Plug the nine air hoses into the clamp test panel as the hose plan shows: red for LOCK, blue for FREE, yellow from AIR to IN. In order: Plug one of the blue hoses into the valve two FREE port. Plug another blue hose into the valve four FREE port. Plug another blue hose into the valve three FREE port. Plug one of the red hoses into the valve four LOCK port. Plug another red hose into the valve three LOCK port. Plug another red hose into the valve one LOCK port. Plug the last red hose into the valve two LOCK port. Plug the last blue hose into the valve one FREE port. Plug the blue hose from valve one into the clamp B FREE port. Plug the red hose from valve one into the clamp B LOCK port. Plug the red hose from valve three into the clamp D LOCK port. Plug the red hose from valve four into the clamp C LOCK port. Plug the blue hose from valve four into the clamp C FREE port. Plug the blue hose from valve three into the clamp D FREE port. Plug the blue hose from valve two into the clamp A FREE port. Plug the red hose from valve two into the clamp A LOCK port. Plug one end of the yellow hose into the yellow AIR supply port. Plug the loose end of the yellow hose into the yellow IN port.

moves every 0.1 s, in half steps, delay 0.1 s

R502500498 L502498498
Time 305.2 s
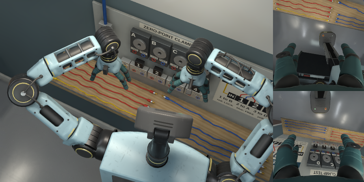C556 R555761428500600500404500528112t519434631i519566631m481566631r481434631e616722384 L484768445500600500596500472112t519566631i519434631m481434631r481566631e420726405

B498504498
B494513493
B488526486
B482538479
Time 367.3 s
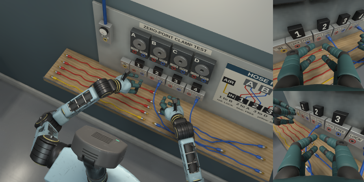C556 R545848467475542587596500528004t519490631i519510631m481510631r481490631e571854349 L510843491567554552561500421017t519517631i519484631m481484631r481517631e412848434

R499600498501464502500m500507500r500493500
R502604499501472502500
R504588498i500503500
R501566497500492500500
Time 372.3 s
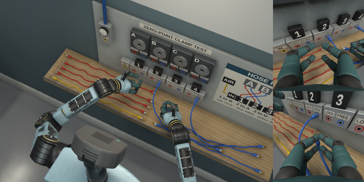C556 R547860467486541590599500515000t519498631i519507633m481511633r481493633e564860345 L510843491567554552561500421017t519517631i519484631m481484631r481517631e412848434

R500476504502550499500
R500478504500550500500
R497478504500550500500e416514537
R497478504500548500500
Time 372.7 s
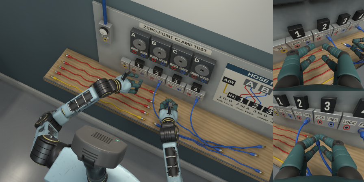C556 R548856468511541591599500487000t519498631i519507633m481511633r481493633e550865349 L510843491567554552561500421017t519517631i519484631m481484631r481517631e412848434

R497478504499548498500
R498478505499548498500
R504480507499546498500
R512484514500540500500
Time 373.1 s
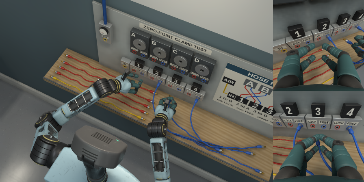C556 R549852469535541584592500461000t519498631i519507633m481511633r481493633e538866356 L510843491567554552561500421017t519517631i519484631m481484631r481517631e412848434

R521488519500532500500
R523494520500522500500
R521496514500514500500
R513498507
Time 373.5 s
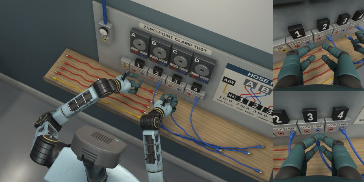C556 R552850472551541576583500444000t519498631i519507633m481511633r481494632e532863363 L510843491567554552561499421017t519517631i519484631m481484631r481517631e412848434

R507498501
hold
hold
hold
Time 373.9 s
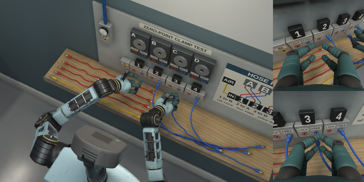C556 R554850473553541574581500441000t519498631i519507633m481511633r481494632e531862364 L510843491567554552561499421017t519517631i519484631m481484631r481517631e412848434

hold
hold
R501500497
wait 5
R504498503505508497500e504496509
R505498511509516496500e510492515
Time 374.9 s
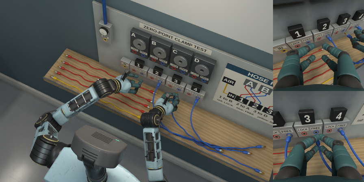C556 R554850473553541574581500441000t519498631i519507633m481511633r481494632e532863364 L510843491567554552561499421017t519517631i519484631m481484631r481517631e412848434

R507500514509516496500e517488521
R506498513e521488519
R505498511
R507498510
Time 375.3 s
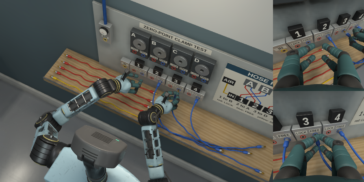C556 R555850475560537571576501435000t519498631i519507633m481511633r481494632e534861367 L510843491567554552561499421017t519517631i519484631m481484631r481517631e412848434

R506500508
R506500508
R504498504
hold
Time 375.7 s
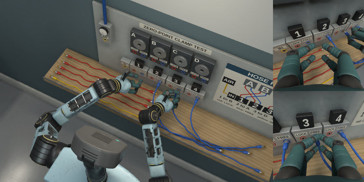C556 R556850477560537571576501435000t519498631i519507633m481511633r481494632e535860368 L510843491567554552561499421017t519517631i519484631m481484631r481517631e412848434

hold
hold
R506500508
R510500515
R515500522
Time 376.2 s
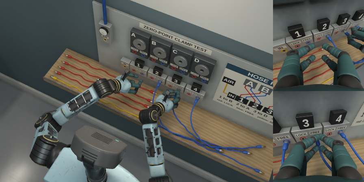C556 R556850477560537571576501435000t519498631i519507633m481511633r481494632e535860369 L510843491567554552561499421017t519517631i519484631m481484631r481517631e412848434

R516502523
R516502523
R516502523
Rr500545457
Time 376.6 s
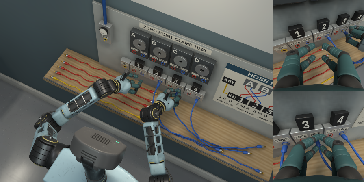C556 R557850479560537571576501435000t519498631i519507633m481511633r481494632e535859371 L510842490567553552561500421017t519517631i519484631m481484631r481517631e412848434

Rr500546457
R506502504
R501500493
R496500488
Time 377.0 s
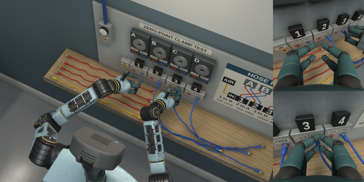C556 R557850480560538571576501435000t519498631i519507633m481511633r481494632e535858371 L510842490567553552561500421017t519517631i519484631m481484631r481517631e412848434

R495498485
R496498487
hold
hold
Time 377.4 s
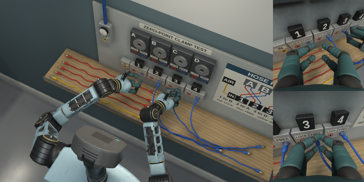C556 R557850479559537571577501436000t519498631i519507633m481511633r481494632e535859370 L510843491567554551561499421017t519517631i519484631m481484631r481517631e412848434

hold
hold
hold
hold
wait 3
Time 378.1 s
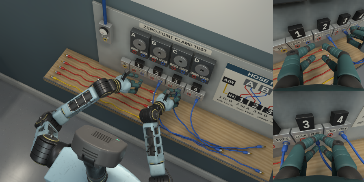C556 R557850479560536572576501436000t519498631i519507633m481511633r481494632e535860369 L510843491567554551561499421017t519517631i519484631m481484631r481517631e411848434

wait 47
L496504493502506499500
R498498496t500527480i500458464m500457465r500540466 L490512489502512499500
R499498498t500509492i500479484m500476485r500520486 L480526483503524496500e450494489
Rt500490499i500503496m500499496r500496497 L471536477504532494500
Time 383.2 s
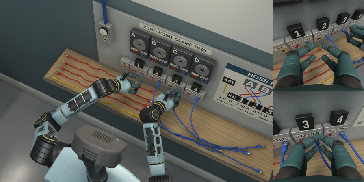C556 R557850479560536572576501435000t519498631i519507633m481511633r481494632e535860369 L510844491568553550559500419017t519517631i519484631m481484631r481517631e410848433

R501498497t500486500i500510498m500505498r500490499 L464546473504540494500
R499496498i500510500m500507498r500489499 L460552469503546492500
R498492496m500507499r500491500 L458554469503548492500
R500488496m500503500r500496501 L456556470502548490500
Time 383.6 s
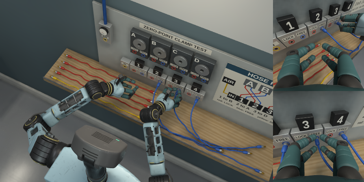C556 R557850479560536571576501435011t519486631i519513630m481514631r481487631e535860369 L505850486579550536542500409017t519517631i519484631m481484631r481517631e398847430

R500482491 L457556472502548490500
R505474484500498500500r500501500e513500498 L459556471502548490500
R520472472498492501500m500499500r500501500 L462554472500546491500
R542474459496484502500 L464548473500544491500
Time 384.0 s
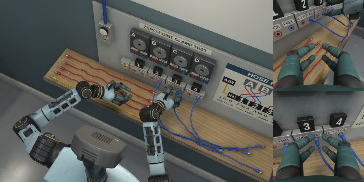C556 R556848478559537571577501436017t519483631i519516631m481518631r481482631e535859370 L498860481588546514516499401017t519517631i519484631m481484631r481517631e390844427

R570482443493474504500 L472540476501536493500
R591488432491468504500e581518433 L479528481502526495500
R603492424490462503500e596510423 L489516487501516497500
R608492422491460504500e605500419
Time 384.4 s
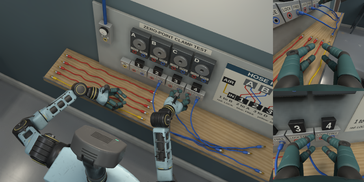C556 R565845471550540577584501445017t519483631i519516631m481517631r481483631e543862363 L493867477591542495495500400017t519517631i519484631m481484631r481517631e390846424

R608492422490460503500e604490417
R610492421488460504500e602478418
R610492421490460503500e598468418
R608492422488460504500
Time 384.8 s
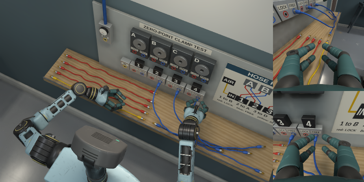C556 R582844458531546583594500465017t519483631i519516631m481517631r481483631e560862349 L492868477591541492492500400017t519517631i519484631m481484631r481517631e390847424

R605492423490460503500
R599490429490464503500
R579492443493470504500
R557492458495480503500
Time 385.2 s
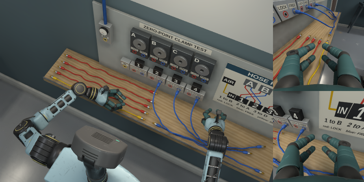C556 R599844446512551585599499487017t519483631i519516631m481517631r481483631e573855337 L492868477591541492492500400017t519517631i519484631m481484631r481517631e391847424

R531494478
R514496488
R504498496500498500500
hold
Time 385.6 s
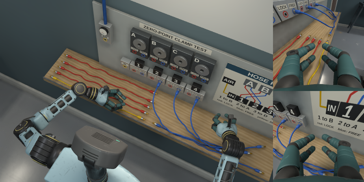C556 R606843441503553585600500496017t519483631i519516631m481517631r481483631e577852334 L492868477591541492492500400017t519517631i519484631m481484631r481517631e391847424

R499500498
hold
R496500500 L497498499 B500499500
R491500500 L492498502 B500497500
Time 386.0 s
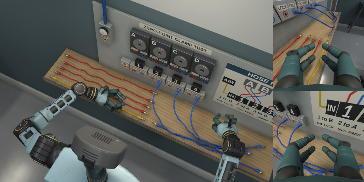C556 R606843441503553585600500496017t519483631i519516631m481517631r481483631e577852334 L492868477591541492492500400017t519517631i519484631m481484631r481517631e391847424

R486500503 L486498503 B501494500
R480500505 L479498506 B501490500
R475500508 L475500508 B501487500
R470498508 L470500508 B501486500
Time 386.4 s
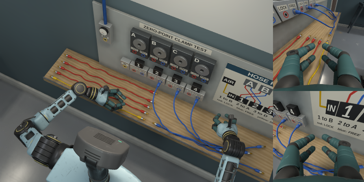C556 R606843441503553585600500496017t519483631i519516631m481517631r481483631e579852333 L492868477591541492492500400017t519517631i519484631m481484631r481517631e392846423

R469498509 L469498509 B502486500
R467498510 L467498510 B502487500
R470498511 L471500510 B501489500
R477498507 L477500507 B501491500
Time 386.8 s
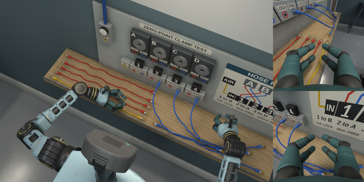C556 R607843441503553585600500496017t519483631i519516631m481517631r481483631e583853333 L493868477591542492492500400017t519517631i519484631m481484631r481517631e395845421

R481498503 L483498502
hold
hold
hold
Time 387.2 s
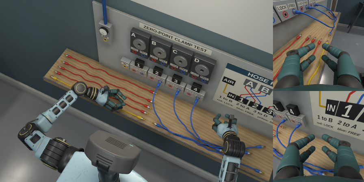C556 R606843441503553585600500496017t519483631i519516631m481517631r481483631e585854332 L492868477591542492492500400017t519517631i519484631m481484631r481517631e396845419

hold
hold
L522510496
L545520496
